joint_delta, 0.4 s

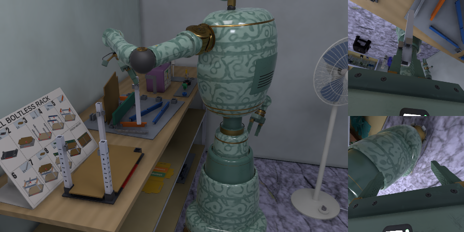R joints 22 -5 117 64 125 98 47, 77 -342 599, 0 49 -87, 1 -87 -49, 110. L joints 118 101 -108 121 -116 131 24, 246 418 1099, -27 -30 -91, 74 -68 1, 20. Torso joints 399. Base. Camera -865 1270 1566, 65 -63 -42, -71 -71 -2

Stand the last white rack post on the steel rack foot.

R500501500498500498501500 L345622622497350616150480 B500500500
